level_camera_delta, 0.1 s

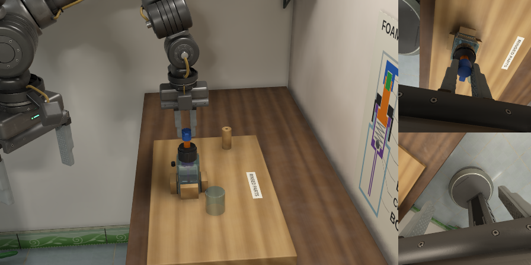R -258 394 606, 0 100 0, -52 0 -85, 110. L -47 541 1014, 1 100 0, 100 -1 7, 22. Base. Camera 738, -1 47 88, 100 3 0

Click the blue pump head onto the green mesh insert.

R502501501500500500500 L501515501500500501488 B500500500
